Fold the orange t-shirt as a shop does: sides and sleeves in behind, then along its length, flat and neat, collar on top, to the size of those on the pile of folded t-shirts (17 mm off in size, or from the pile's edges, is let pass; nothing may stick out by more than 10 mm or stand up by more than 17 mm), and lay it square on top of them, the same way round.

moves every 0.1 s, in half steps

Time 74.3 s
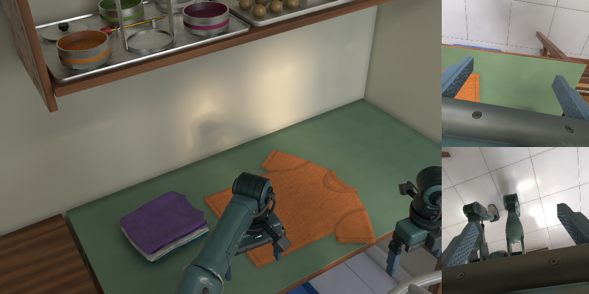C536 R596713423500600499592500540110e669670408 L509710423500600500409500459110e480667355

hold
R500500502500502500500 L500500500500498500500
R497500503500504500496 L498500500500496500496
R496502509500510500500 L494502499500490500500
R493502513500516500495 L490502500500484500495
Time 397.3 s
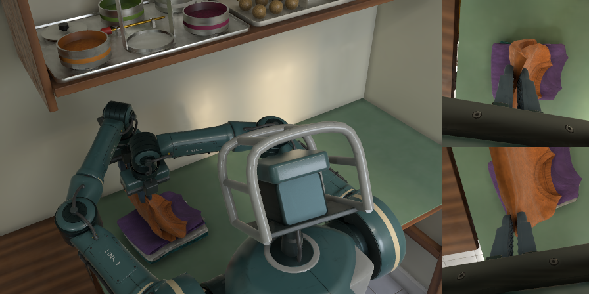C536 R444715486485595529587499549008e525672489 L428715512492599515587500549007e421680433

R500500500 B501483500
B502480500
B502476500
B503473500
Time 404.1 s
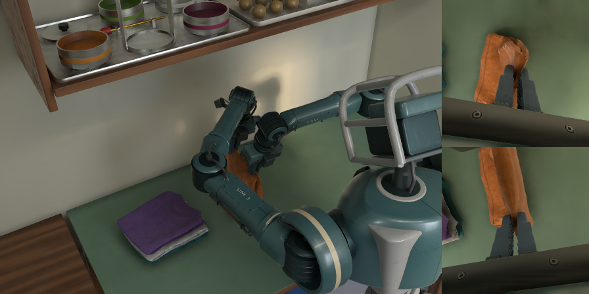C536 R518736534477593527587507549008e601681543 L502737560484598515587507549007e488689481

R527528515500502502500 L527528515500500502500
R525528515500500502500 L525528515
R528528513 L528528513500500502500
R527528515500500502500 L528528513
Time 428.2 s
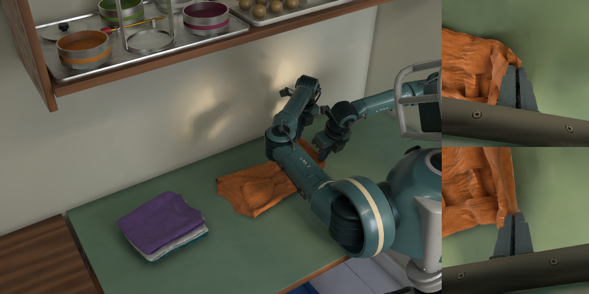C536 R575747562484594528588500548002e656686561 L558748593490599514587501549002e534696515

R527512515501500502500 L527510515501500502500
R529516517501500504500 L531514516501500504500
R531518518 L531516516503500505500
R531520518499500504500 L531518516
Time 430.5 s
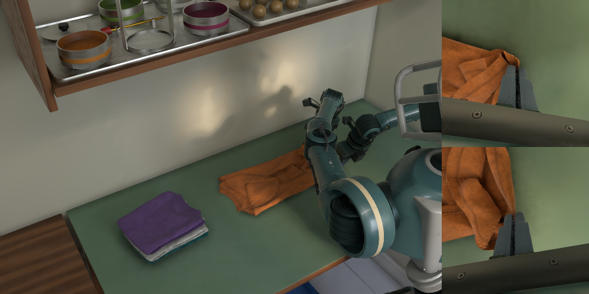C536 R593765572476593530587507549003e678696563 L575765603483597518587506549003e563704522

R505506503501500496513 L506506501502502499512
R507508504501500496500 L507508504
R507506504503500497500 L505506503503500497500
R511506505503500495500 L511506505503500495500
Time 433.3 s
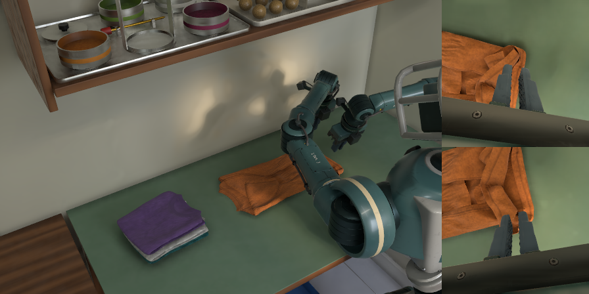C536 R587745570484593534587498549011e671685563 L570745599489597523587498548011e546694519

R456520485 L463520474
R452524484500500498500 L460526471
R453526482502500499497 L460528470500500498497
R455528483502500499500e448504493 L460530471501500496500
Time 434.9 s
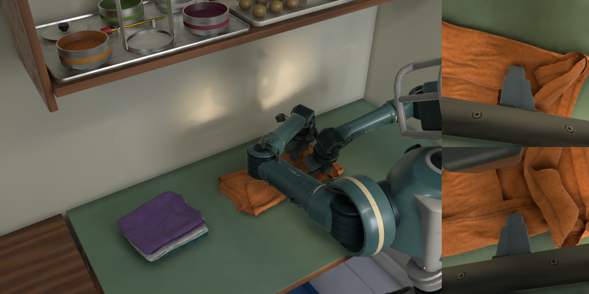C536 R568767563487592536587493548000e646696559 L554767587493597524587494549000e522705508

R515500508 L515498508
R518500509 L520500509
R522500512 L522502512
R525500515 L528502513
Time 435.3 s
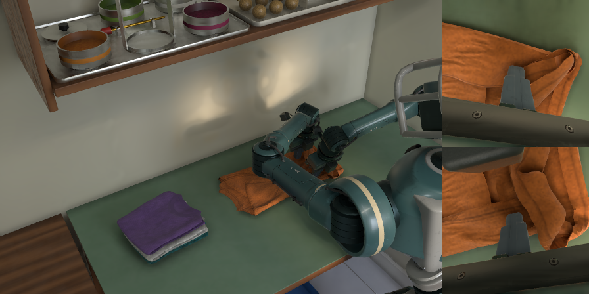C536 R572767565487592536587493549000e649695560 L559767589493597524587494549000e526705510

R529500515 L529500515
R531502516 L531500516
R531502516 L529500515
R529502515498500501500 L529502515
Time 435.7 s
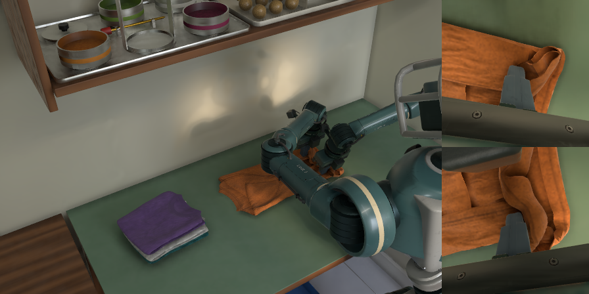C536 R579767569487592536587494549000e656695562 L565767593493597524587494548000e532705514

R529500515 L529502515
R529502515 L529502515500500502500
R531502516 L531502516
R531502516 L531502516
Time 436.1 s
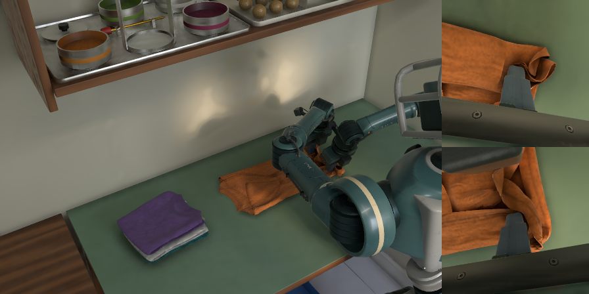C536 R585767572486593535587495549000e663695563 L571767596492597524587495549000e540706517

R529500515 L529502515
R529500515502500499500 L529500515501500496500
R529502515503500495500 L529500515503500495500
R529502515504500493500 L529502515504500493500
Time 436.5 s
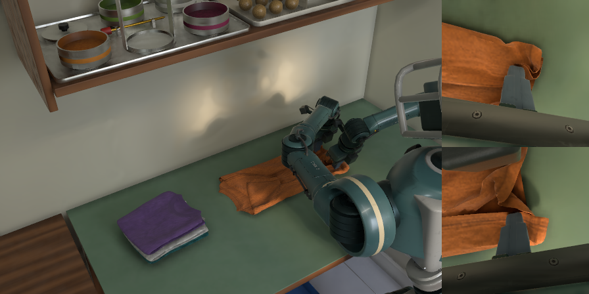C536 R591767575488592536587492549000e668694563 L577767600495597525587492548000e546706519

R527502515504500493500 L528502513504500493500
R518502511 L518502509
hold
R500500500500500498500
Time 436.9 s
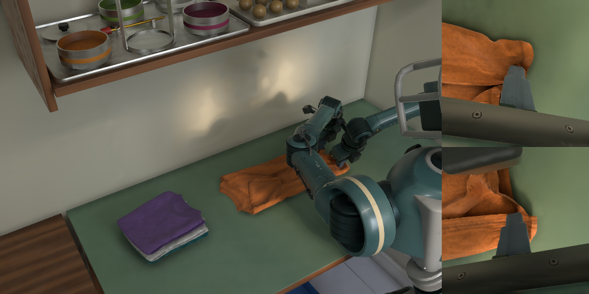C536 R594768577490592538587489549000e670693564 L580768601497596526587489548000e550707520

hold
hold
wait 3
L498500500
hold
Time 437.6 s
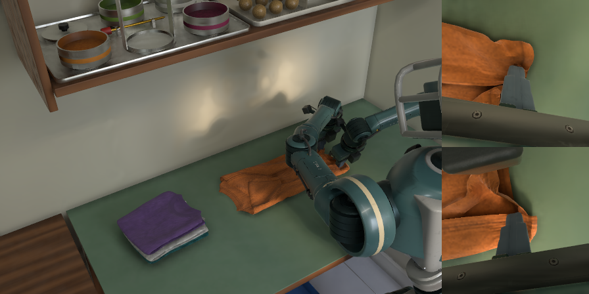C536 R594768577491592538587489549000e670693563 L580768601497596526587489548000e549707520

hold
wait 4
R503500503 L503500503500500498500
R505500503 L505500503
R511500507500500498500 L511502505501500496500
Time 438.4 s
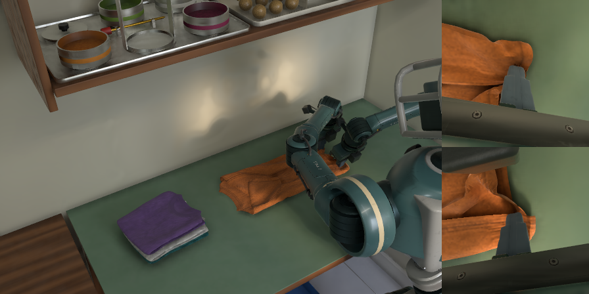C536 R595768578491592538587489549000e670693563 L581768602498596527587488548000e550707520

R517500508503500497500 L517502506503500497500
R522500512503500495500 L522500510503500495500
R525500515504500493500 L528500513504500493500
R531500518504500491500 L533500516504500491500
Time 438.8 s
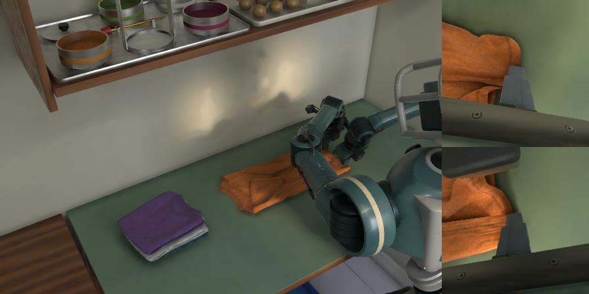C536 R599768580495591540586484548000e672693563 L586768604502596529586483548000e553707520

R535500517504500491500 L535498517504500491500
R533498516504502491500 L533496516504500491500
R527496515504502493500 L528496513504500493500
R518486511503500495500 L520486511503500495500
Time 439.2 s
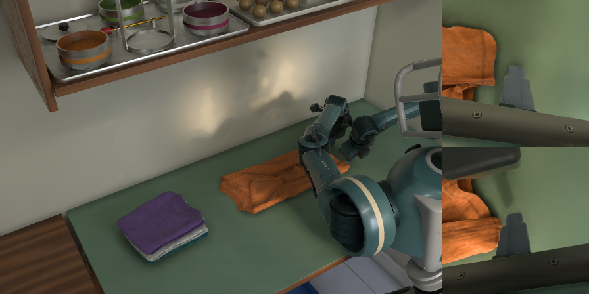C536 R605767584500590543585477547000e675691563 L592767607508594532585477547000e559708521

R513474505 L515476508503500497500
R508466502 L507466504
R502466500 L502464500
R498466500 L496464499
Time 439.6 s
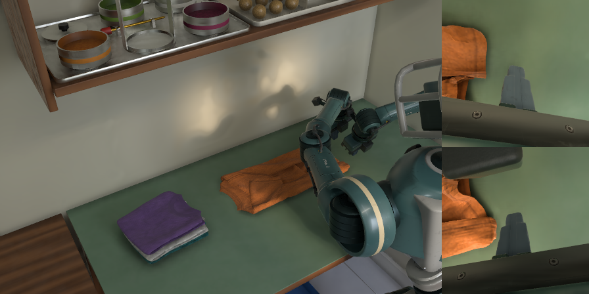C536 R607760584501590544585476547000e678688563 L594760608509594533585475547000e559705521

R495466497 L492466498
R493468494 L491466496
R489470493 L489470495
R489476493 L487476495
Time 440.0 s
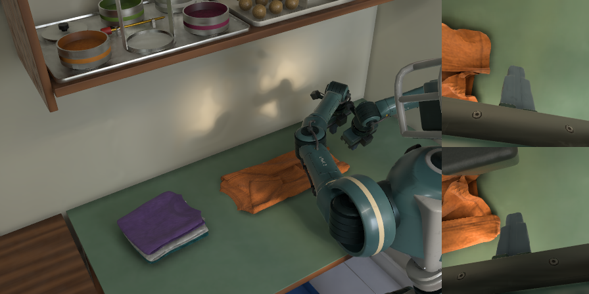C536 R605753583501590544585476547000e677685562 L591753607509594533585475547000e556702521

R489480493 L489480495
R493488494 L493488496
R495492497 L496492499
L498496500
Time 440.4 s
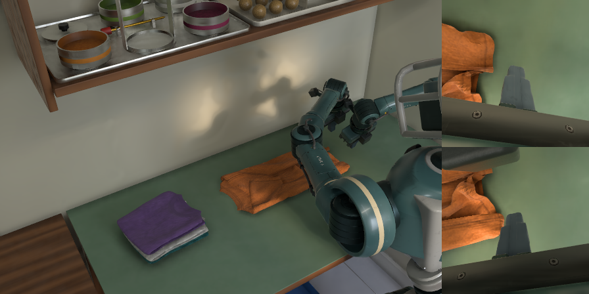C536 R604751582501590544585476547000e676683562 L590751607509594533585475547000e553700521

hold
hold
hold
B500502500
B499508500
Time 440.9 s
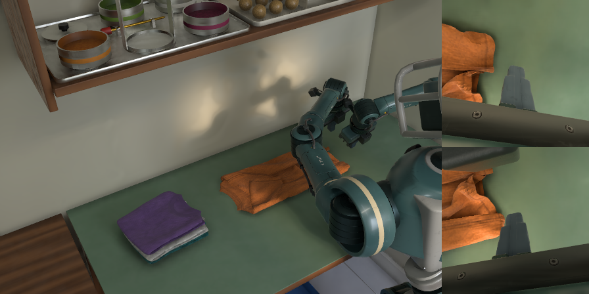C536 R603751582501590544585476547000e676683562 L590751607509594533585476547000e553700521

B497517500
B496525500
B495529500
B495530500
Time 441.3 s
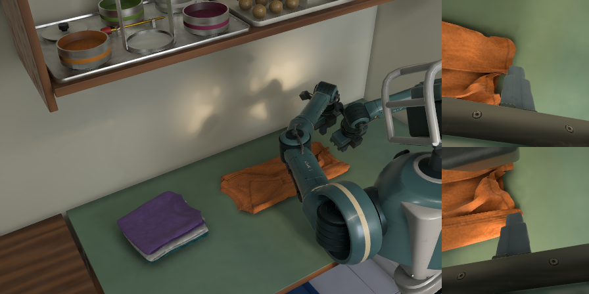C536 R594751576501590544585476547000e668683557 L580751601509594533585475547000e545700516

B496529500
B497525500
B497517500
B498508500
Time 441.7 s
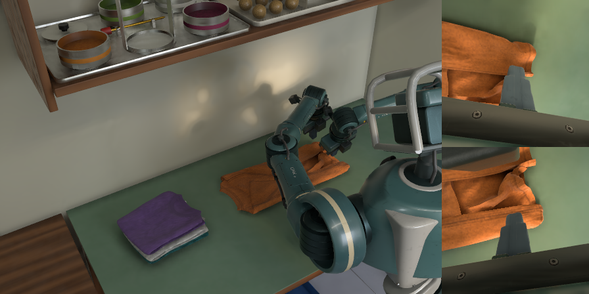C536 R585751572501590544585476547000e658683552 L572751596509594533585475547000e535700511

hold
hold
hold
hold
hold
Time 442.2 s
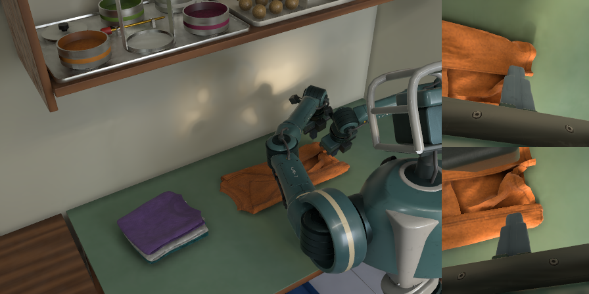C536 R586751572501590544585476547000e658683552 L572751596509594533585475547000e535700510

R501500494 L500500492500502500500
R503498488 L498498485500504500500
R502498490 L489496485500508502500
R503498497500500500510 L486496488500512502510
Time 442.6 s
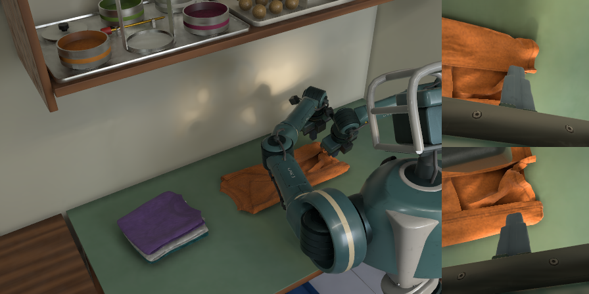C536 R586751570501590544585476547000e658683552 L571750594509594533586476545000e531700510

R506498501500502500506 L480496489499516504506
R506496501498506501507 L477494486501520504507
R506496501495512503500 L471492485501524504500
R507496504495516505504 L466492481501528504505
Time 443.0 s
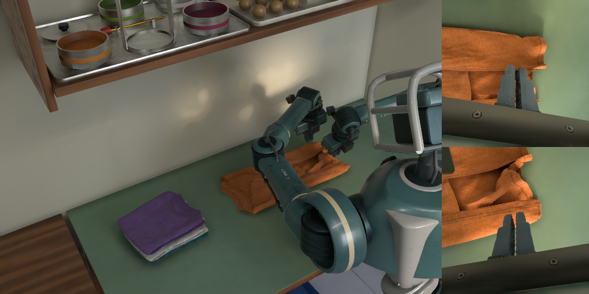C536 R587750570502591542587478544005e659683552 L567749591511594531592478532004e525700508

R507496504493522504500 L464492479500530506500
R508496502492528506500 L464494479499532506500
R508496502490532508500 L462494478499532506500
R510498502490536508505 L462496478500532506504
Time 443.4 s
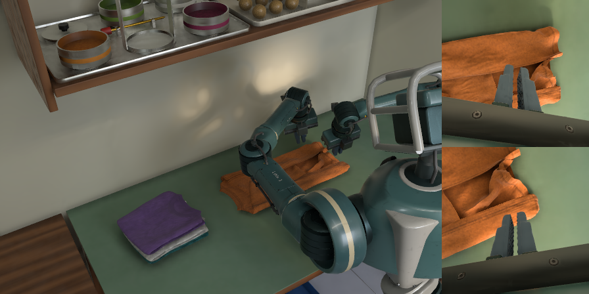C536 R589749571505593536595484527007e660683552 L559748586514595528598482510008e516699505

R509498504490536508500 L465496477500532506500
R507500504487536509500 L463498476499532506500
R507500504487536509500 L463498476499532506500
R507500504490536508504 L465500477500532506504
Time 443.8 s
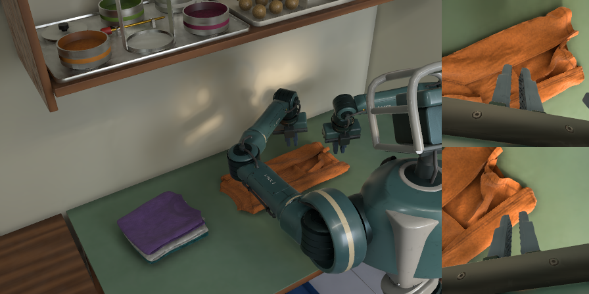C536 R591749572508596526600491502012e660685552 L551747581517596524598487486012e509699501

R507500504490534508500 L465502477500530506500
R509500504490536508500 L465502477500530506500
R509500504487536509500 L465502477500532506500
R507502504487536509505 L463502474499532506505
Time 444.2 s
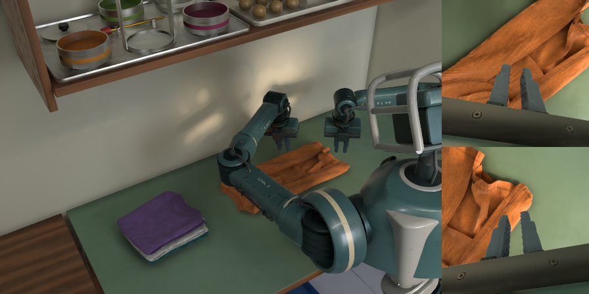C536 R592749573508598515597496476016e662686552 L544747576517596521593491464016e502700497

R507502504490536508500 L464502472499532506500
R507502504490534508500 L465502475500532506500
R509502504489536510500 L465504475500532506500
R509502504489536510504 L466506473499532506504
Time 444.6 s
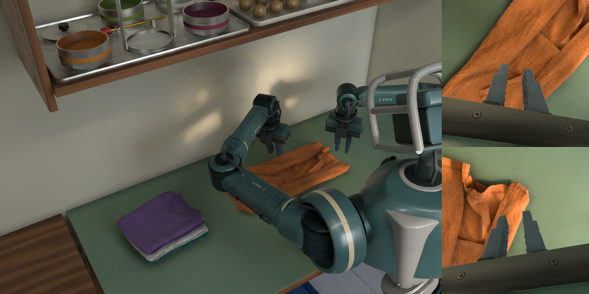C536 R594749574505600505587499451021e664688552 L536748570518597517582495443021e497700492

R509502506490536508500 L467506473499532506500
R507504504488536507500e511504499 L467506473500532506500
R509504504488536507500e511502499 L466506473500530506500
R507504504489534510504 L467508473500528506504
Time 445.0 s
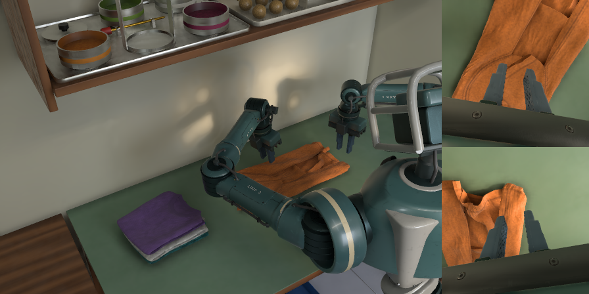C536 R596750575500600496571498430025e667690552 L529749564517598512567498425025e492700488

R505502503490532508500 L473508477499526506500
R507504504490530508500 L476506480499522506500
R505502503492524506500 L482504483499518504500
R504502501495520505500 L485504486501514502500
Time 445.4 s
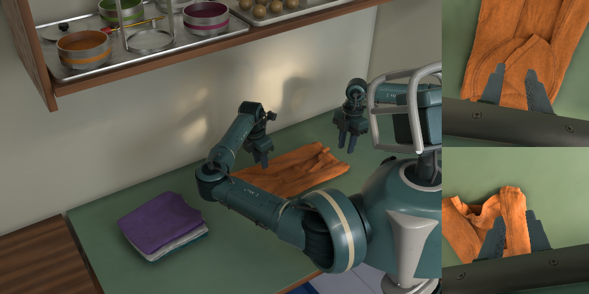C536 R597751576493599490555496417029e670691551 L524750559515598509553500415029e489701485

R502502500495514503500 L490504491500510502500
R502502500498508501500 L493502496
L498500500500502500500
L500500500
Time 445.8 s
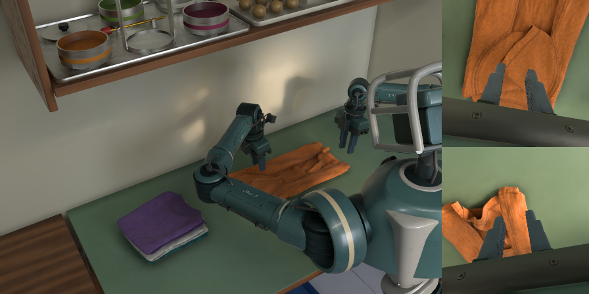C536 R598751576491599489549495413029e671692551 L523751558515599508549500413029e488701484

hold
hold
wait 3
L502500500
hold
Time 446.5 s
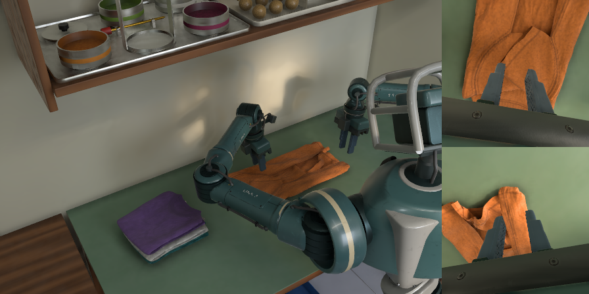C536 R598751576491599489549495413029e671692551 L523751558515598509549500413029e488701484

hold
hold
R500504500 L500502500
R500510500 L500508498
R498518501502500500500 L499516498
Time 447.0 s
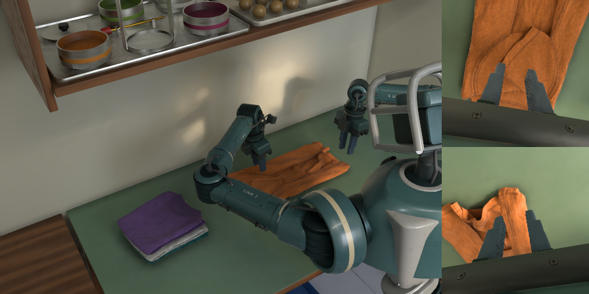C536 R598752576491599489549495413029e671692551 L523752558515598509549500413029e488701484

R498524501501500502497 L499524498
R498528501501500502500 L499528498
R498532501503500503500 L501530496
R496534501 L501532496
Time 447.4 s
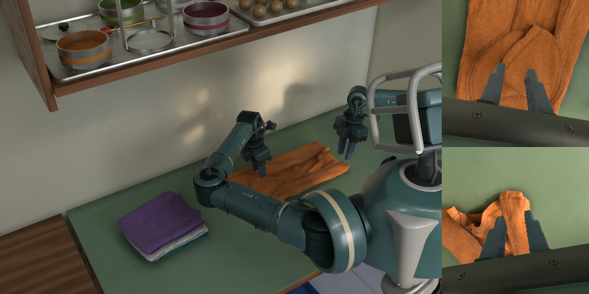C536 R597758576489599491549498413026e671695551 L523758557515598509549500413029e488704483

R498532501504500501500 L499530496
R498532501 L499530496
R498526501502500500500 L499526498
R498520501501502502500 L500518498
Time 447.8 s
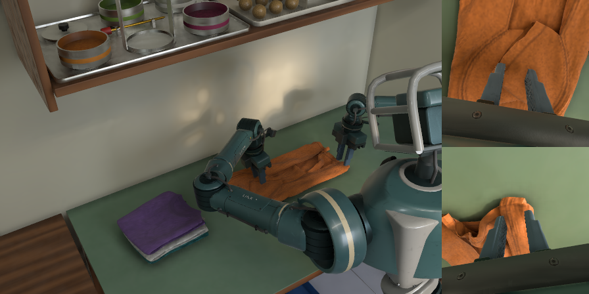C536 R596765576488599492549499413026e671698551 L523764557515599509549500413029e488707482

R500512500 L500512500
L500506500
hold
R500500502
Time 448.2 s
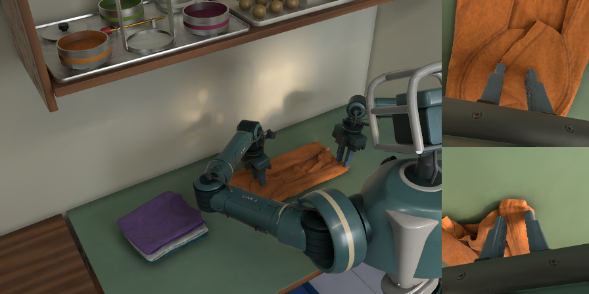C536 R596766576488599493548500412026e671699551 L523765556515599509549500413029e488707482

hold
R500502500 L500500500
R499510498 L502510500
R497518497 L503520503
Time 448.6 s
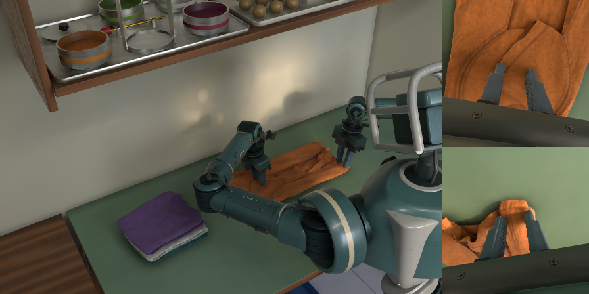C536 R596767576488599493548500412026e671699551 L523766556515598509549500413029e488708482

R496522499 L503522503
R498520500 L502518500
R498514500 L502514500
L502510500
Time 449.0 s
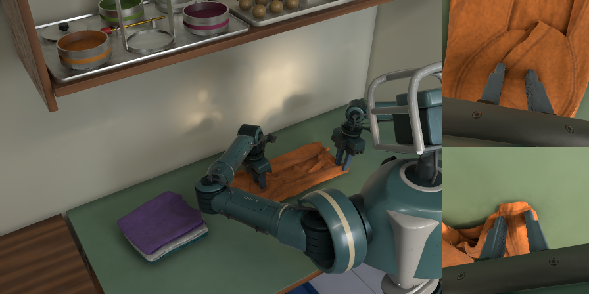C536 R596769576487599493548500412026e670701551 L524769557515599509549501413029e488709482

hold
R500508500500498500494 L502508500498502500494
R500508498 L501506502
R500506498500500500490 L501506502500500500490
R503506497 L499506504
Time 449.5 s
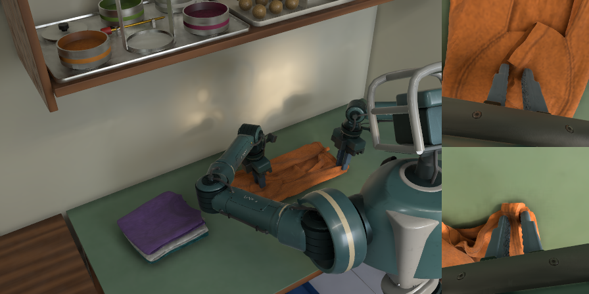C536 R596769576487599494549500413015e671701551 L524769557515599508548500412019e489709483

R503506497498500500497 L497506503500500500495
R503506497 L497506503
R503506497498500500496 L497506503498500500495
L497506503
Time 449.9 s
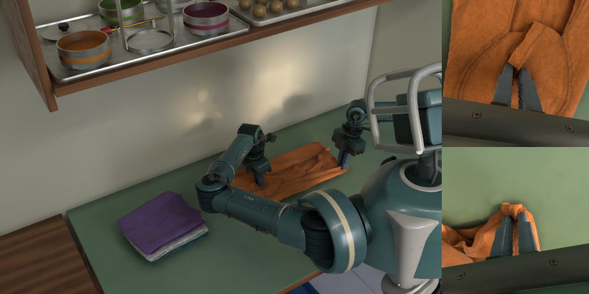C536 R596769575487599493549500413008e671701551 L523769558515599508548500413009e489709483

R501506496500500498497 L497506503500500500497
R503506495 L497506503
L497506503500500500495
R501508496
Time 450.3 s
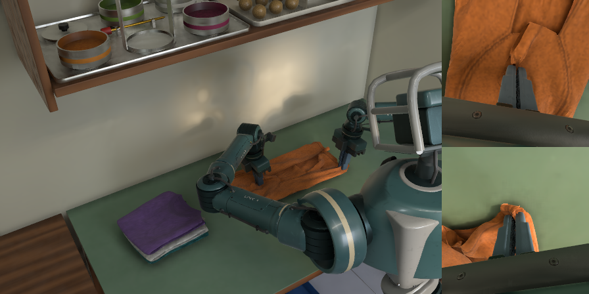C536 R596769575488599494549501413004e671700551 L523769558515599508548500412002e489709484

R501508496498500500500
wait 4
L498508501
hold
R500506498 L498506501
hold
R501508496
hold
hold
hold
R500506498
hold
hold
R501508496
hold
hold
hold
R500506498
hold
hold
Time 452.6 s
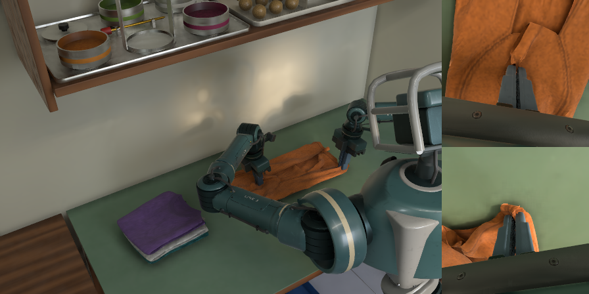C536 R596769575488599494549501413004e671701551 L523769558515599508548500412002e489709484

hold
R501508496
hold
hold
hold
hold
R500506498
hold
hold
hold
R501508496
hold
hold
hold
hold
R500506498 L498508501
hold
L498506501
hold
R501508496
hold
hold
hold
hold
hold
R500506498
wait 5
R501506496 L498502501
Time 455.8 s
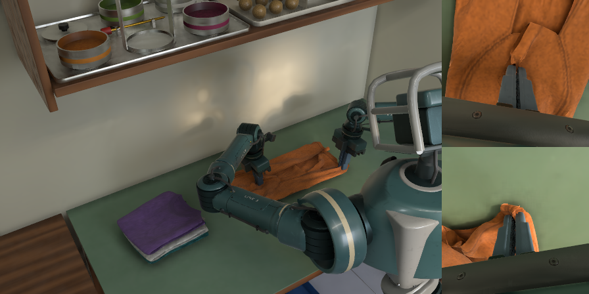C536 R596769575488599494549500413004e671701551 L523769558515599508548500412002e489709484

R503502497 L498494500
R503496497 L499482496
R503490495 L501470494
R503486495 L502460490
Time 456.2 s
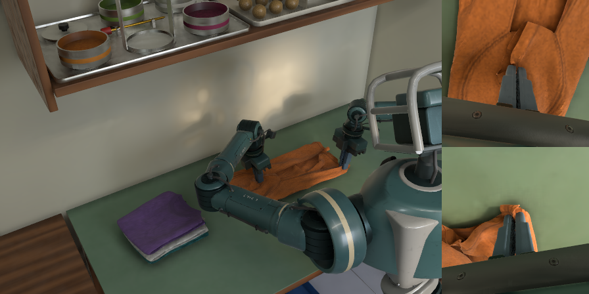C536 R597768574488599493549500413004e672700551 L523764558515599508548500412002e489708483

R505484495 L505458487
R506484493 L507460481
R506484491 L510462478
R506486491 L510464476
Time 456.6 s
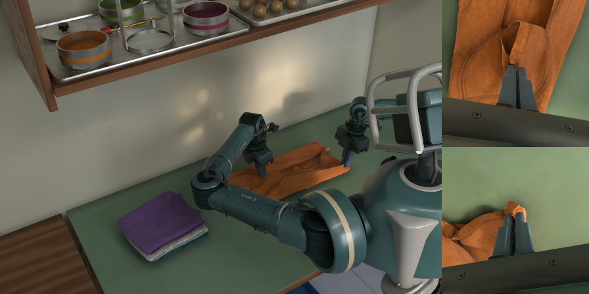C536 R598765573488599493549500413004e674699551 L525756553515599509548500413002e486704481

R506488491 L512472476
R506492493 L509480482
R503494497 L505488489
R502498499 L503494495
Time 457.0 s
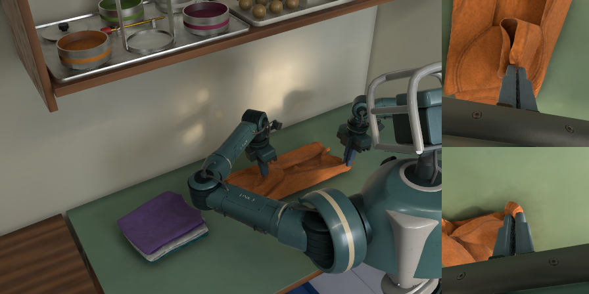C536 R599763572488599493549500413004e676698550 L527752550515599508548500413002e485702479

hold
hold
L500502500500498500500
hold
hold
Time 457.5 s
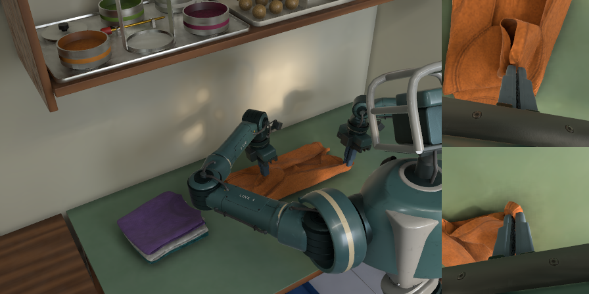C536 R599763571488599493549500413004e676698550 L527752550515599508549500413002e485702479

hold
R500500498 L501496496
R500498498 L504490491
R503496495 L509482482
R506496493 L514476470
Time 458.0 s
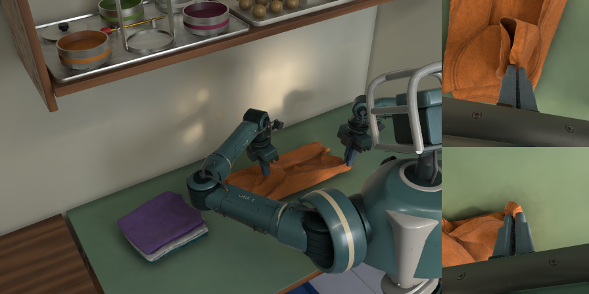C536 R599763571488599493549500413004e676697550 L528750548515599509549500413002e484701478

R508496492 L519472457
R509496490 L525474449
R509496488 L529484441
R512498486 L532498438
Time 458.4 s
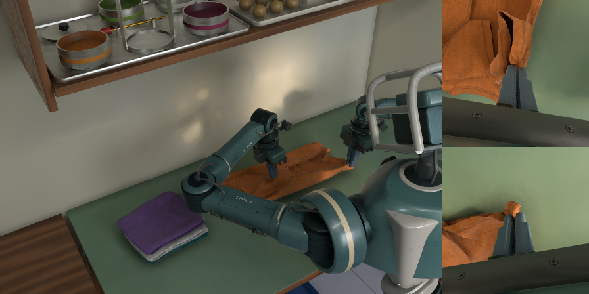C536 R601762569488599493549500413004e679697549 L533745538515599509549501413002e481700473

R512500486 L532508436
R511502488 L535514434
R509504488 L534520436
R509504488 L531526440
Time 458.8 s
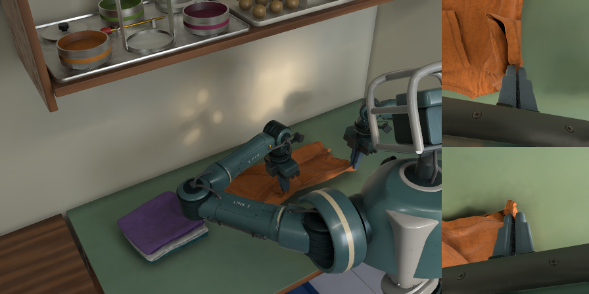C536 R604762566488599493549500413004e681697548 L541747525515598509549501413002e478701469

R509506488 L528534447498502500500e491508485
R509508488 L525538450
R509508490 L520536462
R506506491 L518532469500500498500
